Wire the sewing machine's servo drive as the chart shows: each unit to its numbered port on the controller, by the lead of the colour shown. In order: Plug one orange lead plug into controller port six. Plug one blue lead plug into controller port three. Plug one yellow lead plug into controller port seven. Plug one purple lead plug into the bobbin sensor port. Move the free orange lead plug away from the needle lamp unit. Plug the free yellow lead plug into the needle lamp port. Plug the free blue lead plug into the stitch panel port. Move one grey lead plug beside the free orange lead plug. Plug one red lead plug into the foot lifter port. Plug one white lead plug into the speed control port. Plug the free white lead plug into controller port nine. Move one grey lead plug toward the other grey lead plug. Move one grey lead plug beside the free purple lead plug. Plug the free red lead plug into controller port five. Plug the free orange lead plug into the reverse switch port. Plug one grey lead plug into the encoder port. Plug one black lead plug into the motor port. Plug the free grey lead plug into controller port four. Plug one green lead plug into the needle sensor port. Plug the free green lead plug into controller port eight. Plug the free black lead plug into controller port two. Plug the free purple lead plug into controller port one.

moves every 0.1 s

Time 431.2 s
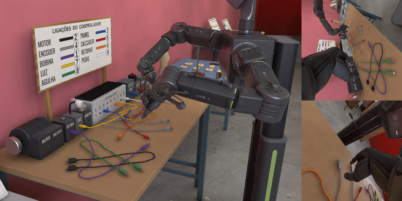C519 R510633642492597475592498462018t512518604i513561605m505536562r492534556l482533549e539554700 L494600509443582508486500401018t512482604i513440606m506463562r492466555l482467550e585573468

hold
hold
hold
R501498500 L502498500
R501493501e499493499 L502492500e499492500
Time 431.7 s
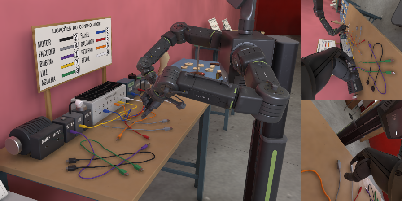C519 R510633642492597475592497462018t512518604i513561605m505536562r492534556l482533549e539554700 L494600509443582508486500401018t512482604i513440606m506463562r492466555l482467550e585573468

R501484501e499484499 L501484500e499483500
R502477501e499477499 L501476501e499475500
R502475501e499475499 L502475501e499473500
R502480500e499480499 L502479501e498479500
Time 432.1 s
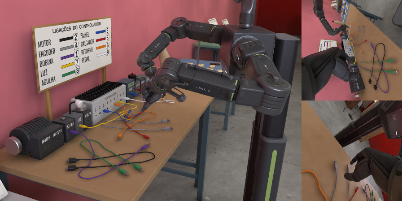C519 R510626642492597475592497462018t512518604i513561605m505536562r492534556l482533549e539547700 L494593509443582508486500401018t512482604i513440606m506463562r492466555l482467550e585567468

Le500485499
hold
hold
hold
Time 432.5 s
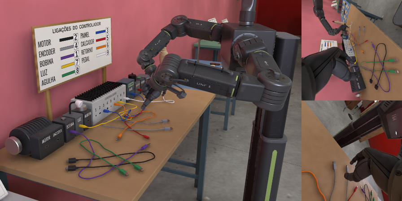C519 R510624642492597475592497462018t512518604i513561605m505536562r492534556l482533549e539544699 L494591509443582508486500401018t512482604i513440606m506463562r492466555l482467550e585564468

R501499501
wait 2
B500502498
B500508494
B501516488
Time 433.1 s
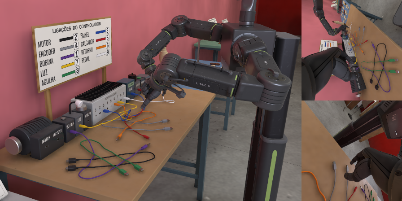C519 R510624642492597475592497461018t512518604i513561605m505536562r492534556l482533549e540544699 L493591509443582508486500401018t512482604i513440606m506463562r492466555l482467550e584564467

B502524483
B502531478
B502537472
B503543467
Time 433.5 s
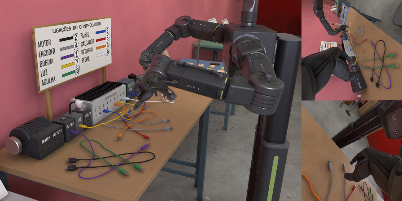C519 R511624637491597476590497456018t512518604i513561605m505536562r492534556l482533549e545544691 L487591505444582511481500402018t512482604i513440606m506463562r492466555l482467550e574564457

B504549464
B504554460
B504558457
B505562454
